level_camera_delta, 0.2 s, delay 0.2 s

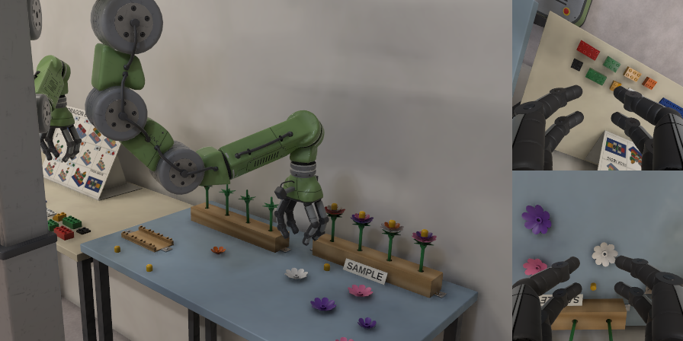R 112 547 1298, 0 100 1, -75 0 66, 42, tips 18 -29 147, 18 29 147, -18 29 146, -18 -29 146. L -583 477 1717, 0 100 0, -96 0 28, 36, tips 18 26 147, 18 -26 147, -18 -25 147, -18 26 147. Base. Camera 1453, 0 29 96, 100 -1 0

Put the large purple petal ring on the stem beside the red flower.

R532528410500526500501t500500500i500500500m500500500r500500500 L500500500t500500501i500500500m500500500r500500500 B500500500
